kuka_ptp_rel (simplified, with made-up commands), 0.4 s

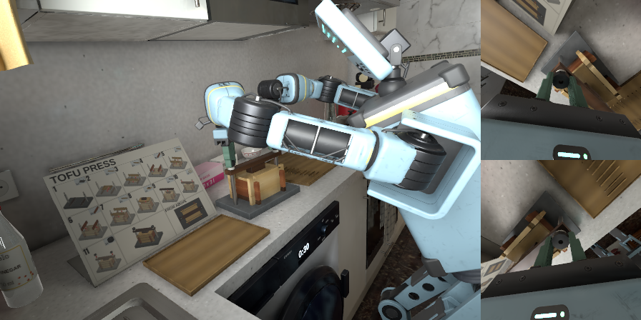R joints 134 22 -91 90 -72 96 -63, 501 -72 178, 0 0 -100, -74 -67 0, 30. L joints 137 24 -99 76 109 -95 63, 571 140 179, -1 -1 -100, 21 -98 0, 29. Torso joints 413. Base. Camera 70 908 459, 49 -82 -29, -87 -48 -11

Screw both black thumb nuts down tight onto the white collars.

R: PTP_REL {A1 2.82, A2 -0.20, A3 -4.42, A4 0.03, A5 2.79, A6 -3.08, A7 47.76}
R: GRIP(0.0)
L: PTP_REL {A1 -3.02, A2 0.04, A3 4.28, A4 -0.36, A5 -3.00, A6 -2.55, A7 -48.20}
L: GRIP(0.0)
SET_torso({t1 1.5})
